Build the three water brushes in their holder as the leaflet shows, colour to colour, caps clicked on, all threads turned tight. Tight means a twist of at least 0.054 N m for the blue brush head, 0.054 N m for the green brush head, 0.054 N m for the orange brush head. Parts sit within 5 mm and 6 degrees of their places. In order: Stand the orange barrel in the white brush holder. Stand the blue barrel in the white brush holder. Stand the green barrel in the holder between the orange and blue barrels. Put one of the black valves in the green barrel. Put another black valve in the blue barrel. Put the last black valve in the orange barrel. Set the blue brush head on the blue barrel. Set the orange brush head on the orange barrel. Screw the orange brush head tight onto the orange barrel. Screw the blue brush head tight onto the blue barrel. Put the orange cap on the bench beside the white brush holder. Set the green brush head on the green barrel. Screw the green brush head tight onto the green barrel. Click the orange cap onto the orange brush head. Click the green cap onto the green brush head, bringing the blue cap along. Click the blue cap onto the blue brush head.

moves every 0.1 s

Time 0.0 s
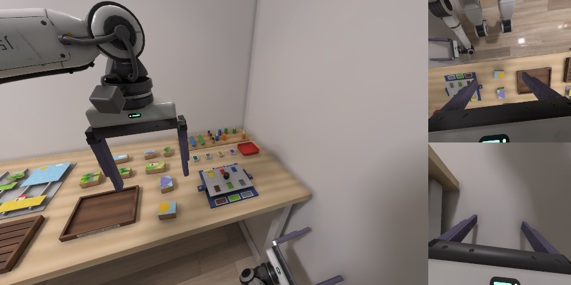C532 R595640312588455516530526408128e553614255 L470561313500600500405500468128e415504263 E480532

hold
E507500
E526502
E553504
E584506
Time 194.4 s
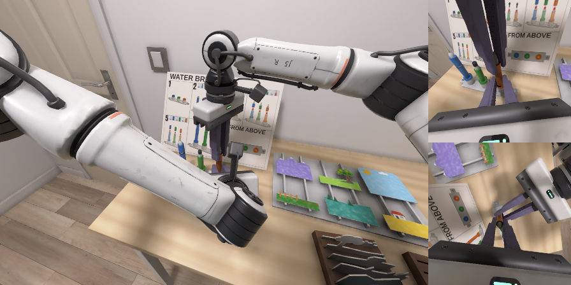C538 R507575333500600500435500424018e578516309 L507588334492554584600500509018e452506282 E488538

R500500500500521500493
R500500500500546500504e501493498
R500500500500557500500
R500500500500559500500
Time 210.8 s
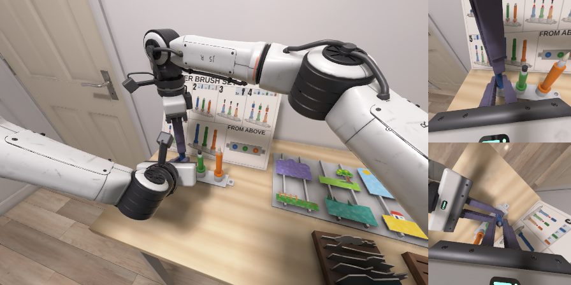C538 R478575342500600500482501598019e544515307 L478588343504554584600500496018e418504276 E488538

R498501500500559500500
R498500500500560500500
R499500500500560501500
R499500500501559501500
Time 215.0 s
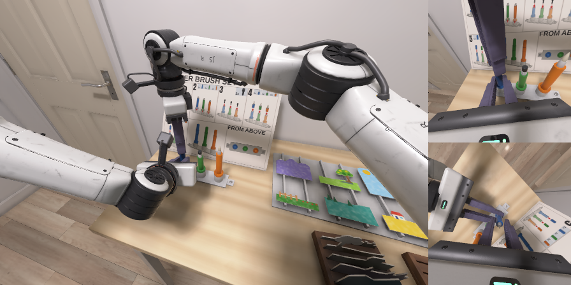C538 R478575342500600500469500595027e544515307 L478588343504554584600499496018e418504276 E488538

R500500500500443500500
R500500500500442500500
R500500500500442500500
R500500500500443500500
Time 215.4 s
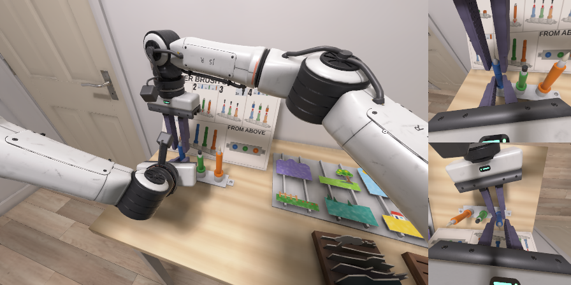C538 R478575342500600500408500538027e544517308 L478588343504554584600500496018e418504276 E488538

R500500500500443500486
R500500500500443500500
R500500500500448500500
R500500500500467500500
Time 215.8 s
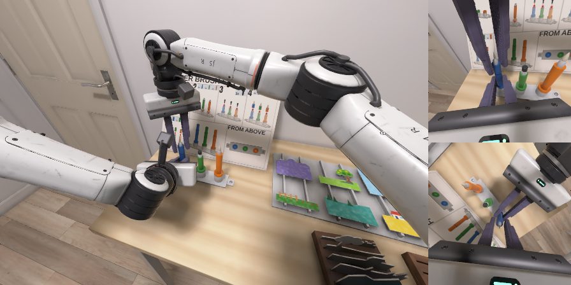C538 R478575342500600500415500448027e544518308 L478588343504554584600500496018e418504276 E488538

R499500500500491500500
R499500500500522500500
R499500500500547500500
R499500500500557500493
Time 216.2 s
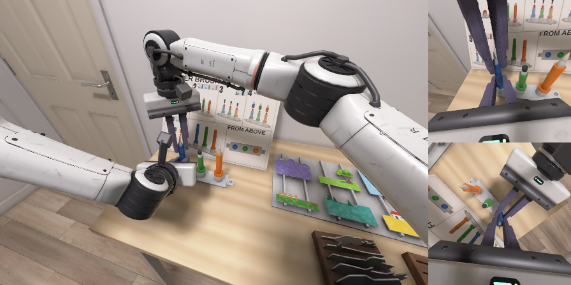C538 R478575342500600500404500471018e544518308 L478588343504555584600499496018e418504276 E488538

R499500500500559500504e502494498
R499500500500559500500
R499500500500559500500
R499500500500559501500
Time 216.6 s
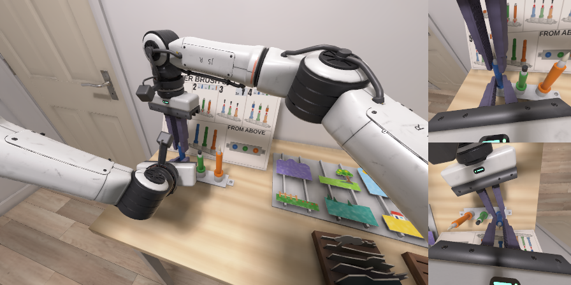C538 R478575342501600500417501556018e544516308 L478588343504555584600499496018e418504276 E488538

R499500500500559501500
R499500500500560501500
R499500500500560500500
R499500500500559500500
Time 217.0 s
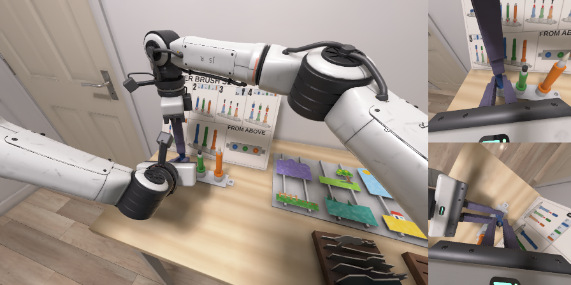C538 R478575342500600499492501600018e544515307 L478588343504554584600499496018e418504276 E488538

R499500500501559500500
R499500500500559500500
R499500500500559500500e500492497
R499500500500559500500
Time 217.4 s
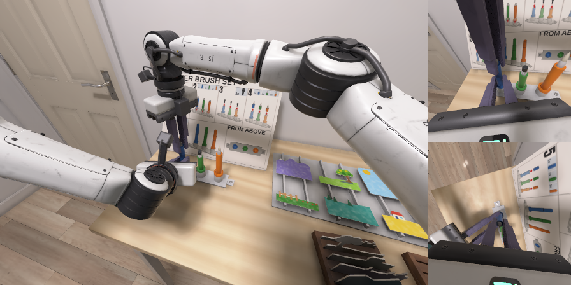C538 R478575342500600499564500577018e544513307 L478588343504555584600499496018e418504275 E488538

R499500500500560500500
R499500500500560500500
R499500500500559500500
R499500500500559500500
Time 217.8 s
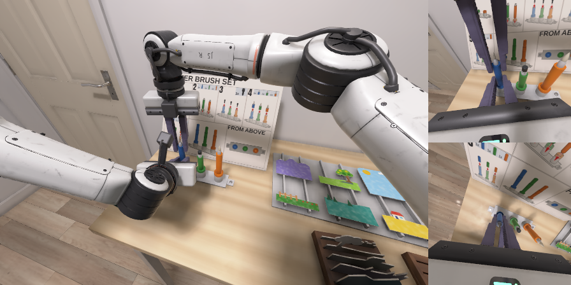C538 R478575342501600500599499487018e543510306 L478588343504555584600500496018e418504276 E488538

R499500500500559501500
R499500500500559501500
R499500500500560500500
R499500501500560500500
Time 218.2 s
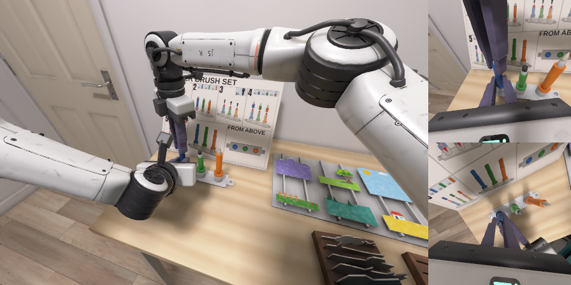C538 R478575342500600499553500415019e543508305 L478588343505555584600499495019e418504275 E488538

R500500501500558500500
R500500501500550500500e497491495
R500500500500539499500
R500500500500522499500
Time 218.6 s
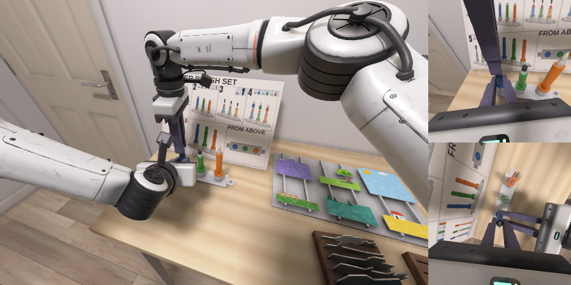C538 R478575342500600499488499401019e542505303 L478588342504555584600500495018e418504275 E488538

R500500500
hold
R500500500500501500500
hold
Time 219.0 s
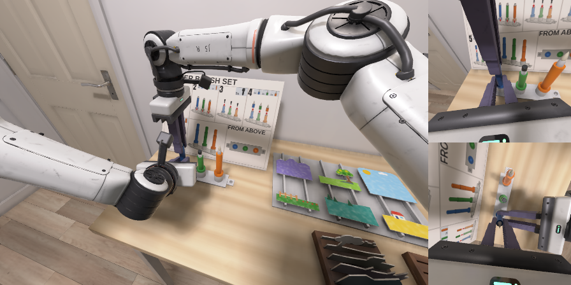C538 R478575342500600500476500403018e542505303 L478588342504555584600500495018e418503275 E488538

hold
R500500500500500500514 L499500501500499500518
hold
hold
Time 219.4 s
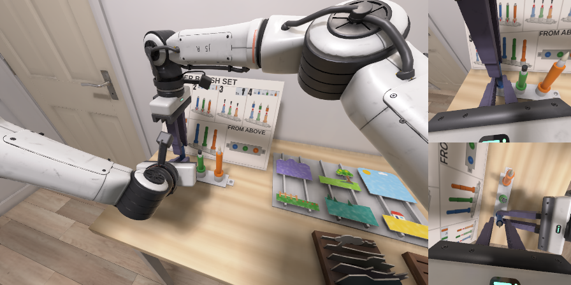C538 R478575342500600500476500403032e542504303 L478588342504555584600500495018e418503275 E488538

hold
hold
hold
R500499500 L501500499
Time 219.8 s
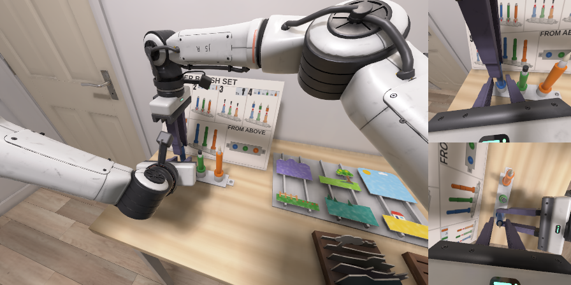C538 R478575342500600500476500403032e542504303 L478587343504554584600500496036e418503275 E488538

R500491500 L501498496
R500482500 L500495492
R500474500 L499492488
R500470500500498500500 L498490484
